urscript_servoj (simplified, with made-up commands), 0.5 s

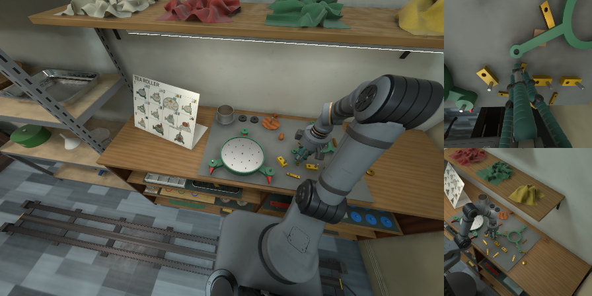R joints 29 -20 15 127 -11 43 -69, 473 -124 37, 0 0 -100, 74 -67 0, 19. Torso joints 691. Base. Camera 13 182 675, 58 11 -81, 18 -98 0
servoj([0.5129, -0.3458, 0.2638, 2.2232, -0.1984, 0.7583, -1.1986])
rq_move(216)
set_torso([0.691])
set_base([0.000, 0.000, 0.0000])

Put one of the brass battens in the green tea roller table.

servoj([0.3859, -0.3955, 0.0646, 2.2363, -0.2655, 0.9852, -1.0949])
rq_move(237)
set_base([0.000, 0.000, 0.0001])
